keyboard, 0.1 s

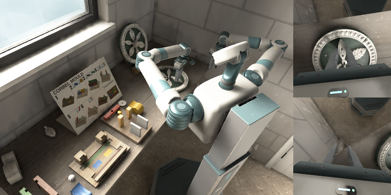R 590 1029 1387, 0 100 0, -97 0 -26, 41. L 304 1064 1266, 0 100 0, -56 0 -83, 29. Base. Camera 1116, 5 71 70, 100 -7 0

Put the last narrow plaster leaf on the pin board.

L> x29
